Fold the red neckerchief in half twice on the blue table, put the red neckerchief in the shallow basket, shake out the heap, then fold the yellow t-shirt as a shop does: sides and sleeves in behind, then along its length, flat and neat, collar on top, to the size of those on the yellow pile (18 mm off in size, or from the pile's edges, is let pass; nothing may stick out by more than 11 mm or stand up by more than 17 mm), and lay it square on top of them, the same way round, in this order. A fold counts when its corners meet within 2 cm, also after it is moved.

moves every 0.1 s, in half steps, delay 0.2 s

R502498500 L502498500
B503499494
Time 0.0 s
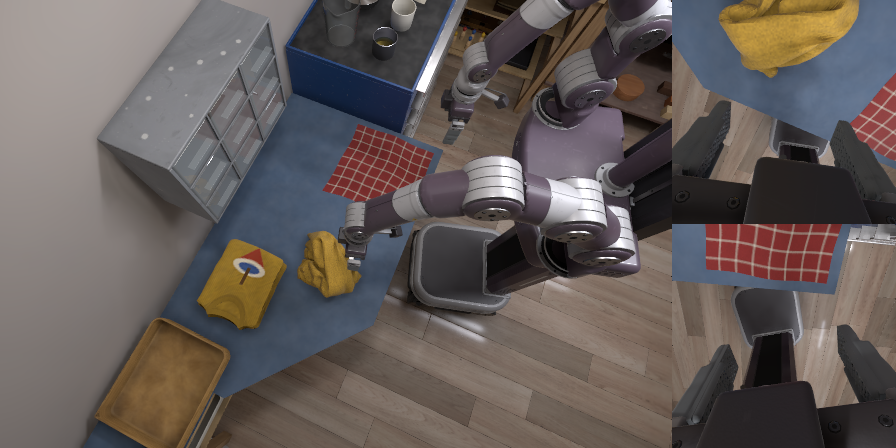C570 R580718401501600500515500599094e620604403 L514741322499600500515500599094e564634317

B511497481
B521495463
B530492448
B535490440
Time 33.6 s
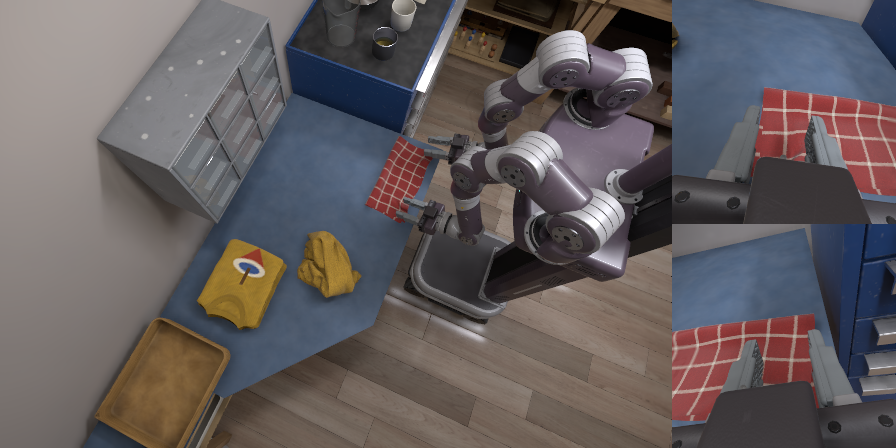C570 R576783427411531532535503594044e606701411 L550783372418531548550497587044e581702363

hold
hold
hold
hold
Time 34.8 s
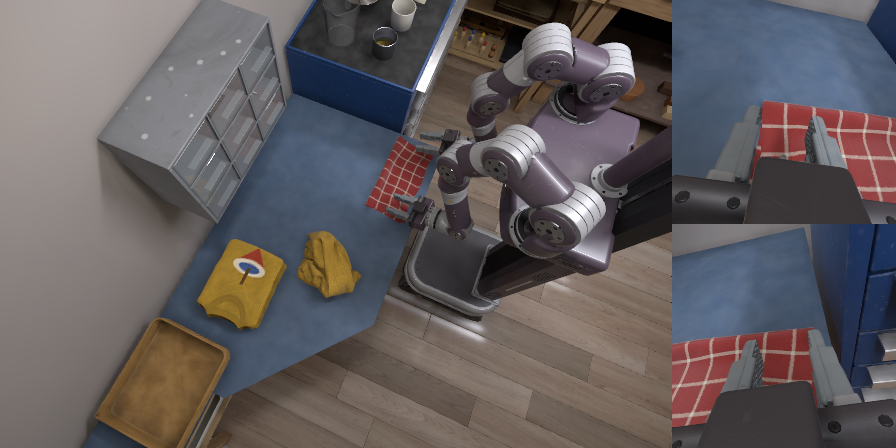C570 R575782430412536532535503593044e602697416 L547782373420536547549497587044e577698365

R532484527491502476500 L498486501487498477500
R533480529488502475500 L498486501486498476500
R534480530487502473500 L496486502487498473500
R536480534488502470500 L497486504486498471500
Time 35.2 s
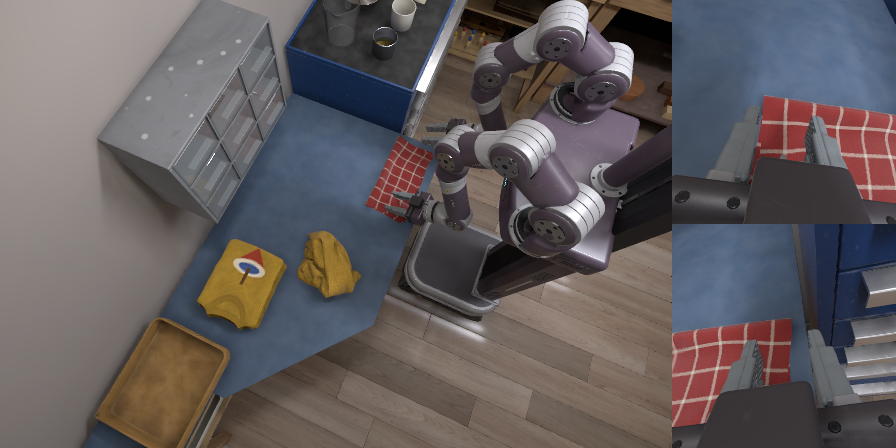C570 R582779436421553530537504593044e603685430 L546780374426553542548497588044e572685367

R539480535488502470500 L496486502484498470500
R540478534487502468500 L496484502484500470500
R541478536486502467500 L496482502483498468500
R541478536486502467500 L497484504483498468500
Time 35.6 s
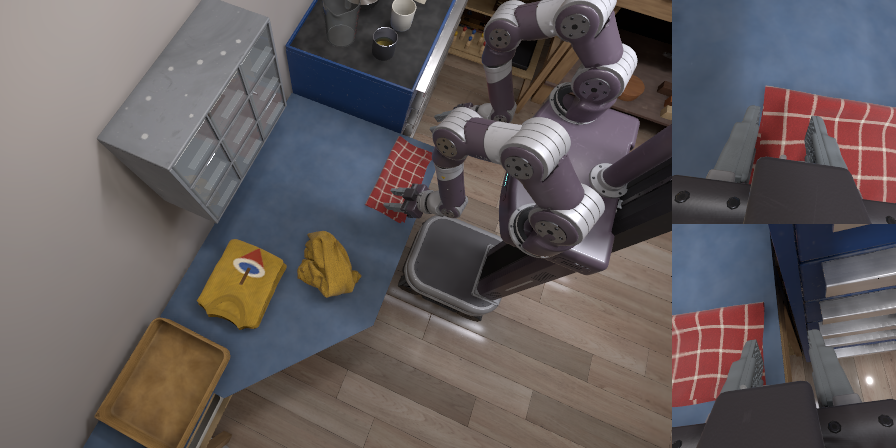C570 R591774444438575524539503592044e609668444 L545777375442575533546496589044e568669366

R542478538486502467500 L496484502483498468500
R539478535487500468500 L496484502484498470500
R524486522492500479500 L498490501491500480500
L500496500497500493500
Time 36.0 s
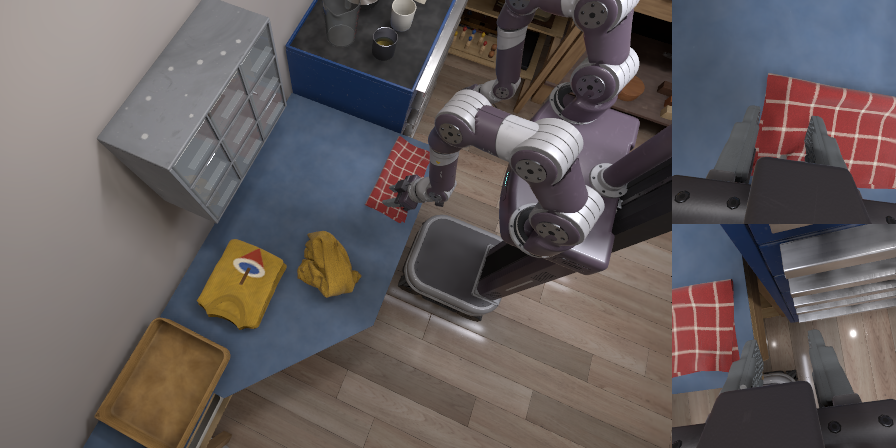C570 R599770452456589516540503591044e616652452 L544773376460589523544497590044e565654364

L499498498
hold
hold
R511494508496500491500 L500496500497500493500
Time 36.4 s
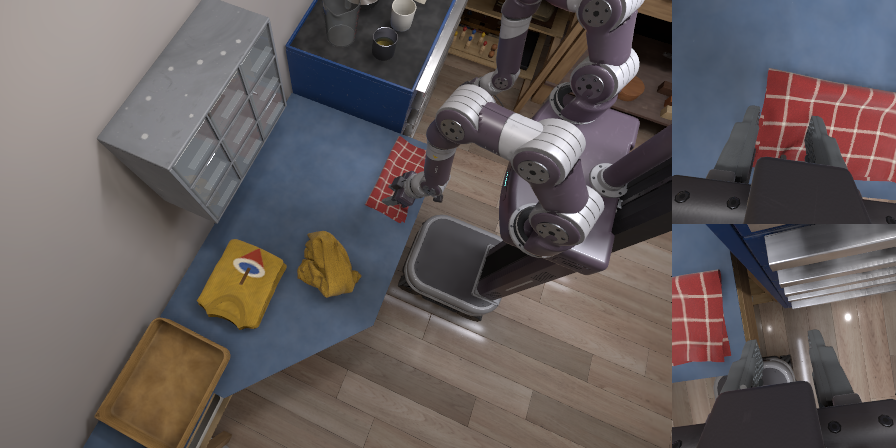C570 R599770452458589516541503591044e616650453 L544773375461589522544497590044e565653364

R526486523492502479500 L498490501489500481500
R536480529489502472500 L498486501485500474500
R539480530488500470500 L498486501485498472500
R536480529489500472500 L496486502485498474500
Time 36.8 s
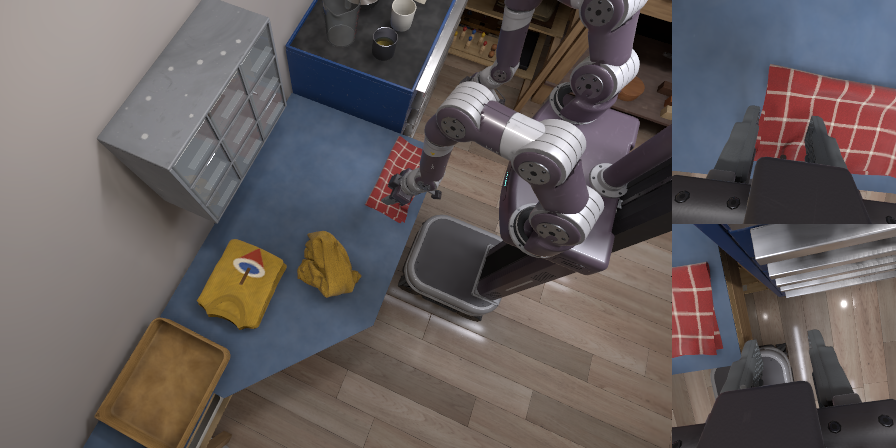C570 R605767457472595510542502591044e619644454 L544772376474596514543498590044e564648363

R532482527490502474500 L496486502486500476500
R528486522493502477500 L497488499489500481500
R518488516496500482500 L498492501493500486500
R514490511497500488500 L504496505497500488500
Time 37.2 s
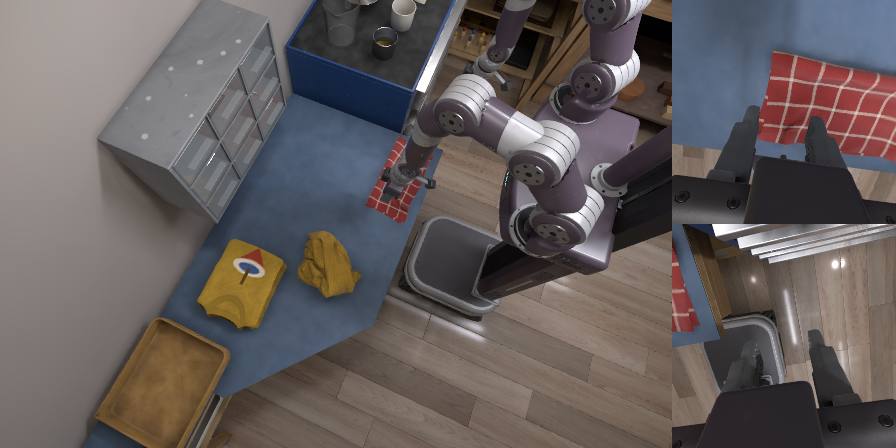C570 R611764463489599504542501591044e621637456 L543769376490599505542500591044e560644364

R513492509496500491500 L504496503496500491500
R514492511495500489500 L496494497494500492500
R516492510497500488500 L494492496491500491500
R510494506498500492500 L495494498
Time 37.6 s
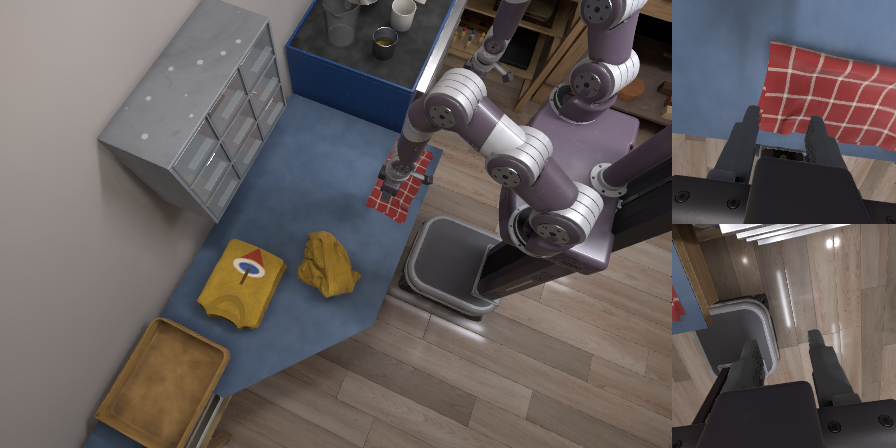C570 R613762465496600501542501591044e621635458 L543768377497600503543498590044e557643365

hold
L501498497500500500500
hold
hold
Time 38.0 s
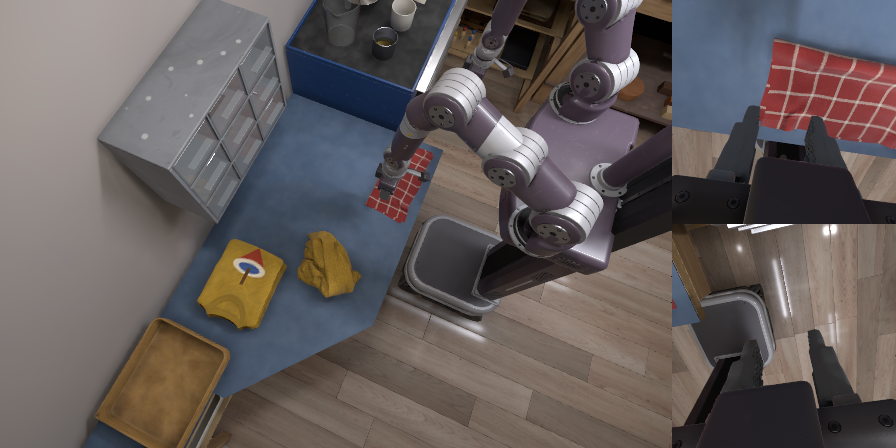C570 R614762466500600500542500591044e621635459 L542768377500600500542500591044e557643365

L500498500
hold
R503498496
hold
R501498497
hold
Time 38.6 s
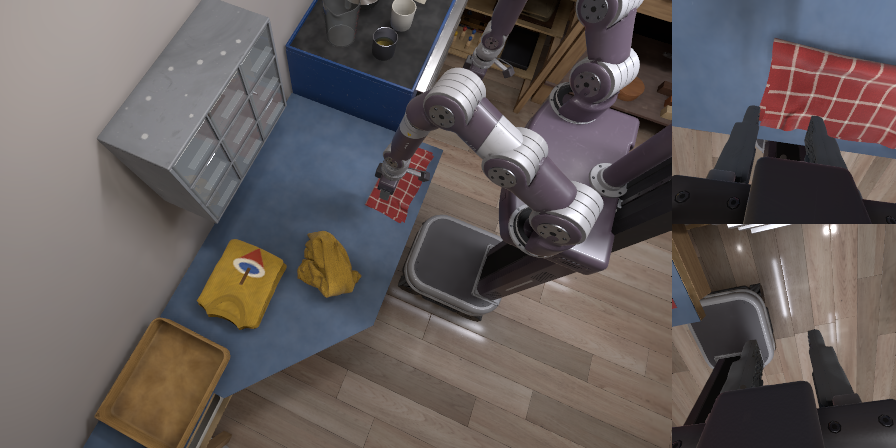C570 R615762466500600500542500591044e621635458 L542768377500600500542500591044e557643365

hold
L515506522
L528512546
L538516562
L540518567
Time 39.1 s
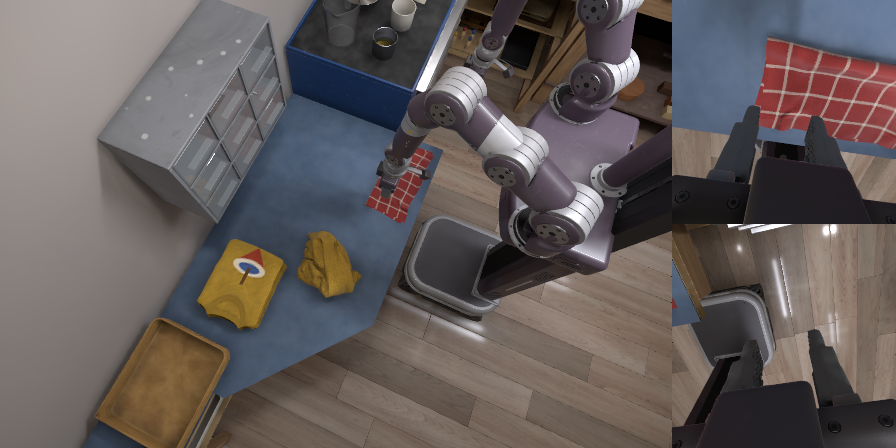C570 R614762466500600500542500591044e621635458 L546770384500600500542500591044e560645369

L542520571
L543520573
L544522574
L544524574
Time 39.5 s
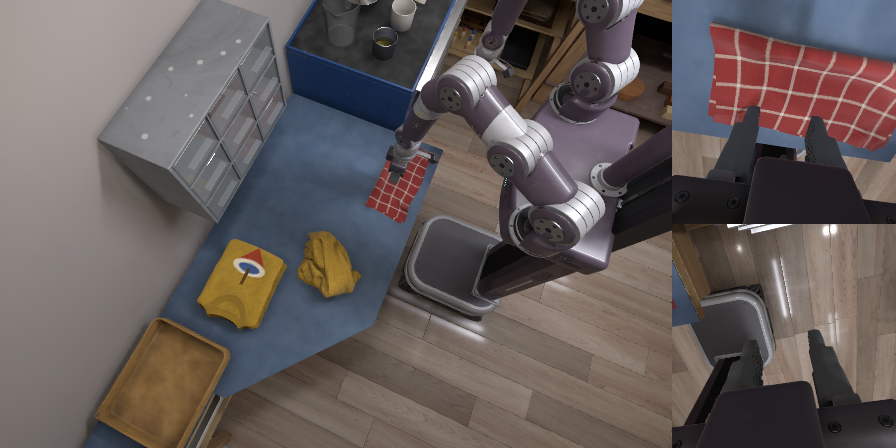C570 R615762466500600500542500591044e621635458 L555775400500600500542500591044e568650380

L541526573
L540526572
L540526565
L537526560502500499497
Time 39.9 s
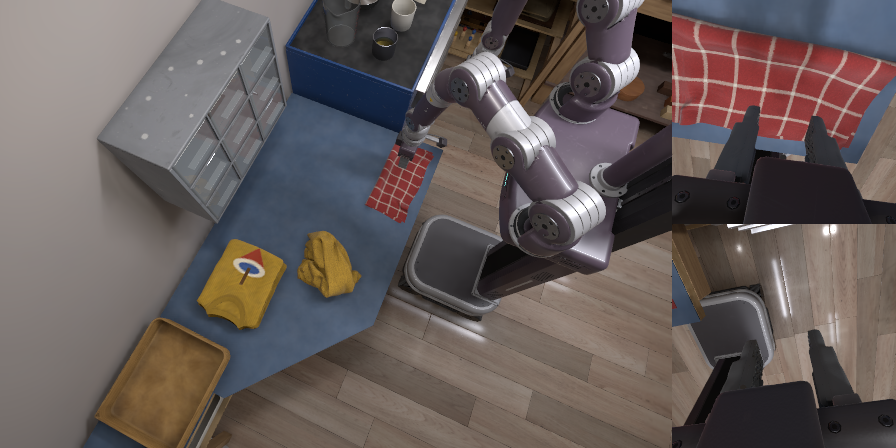C570 R615762466500600500542500591044e621635458 L564780416500600500542500591044e577659389

L531526552
L526526545
L521526534
L515524522
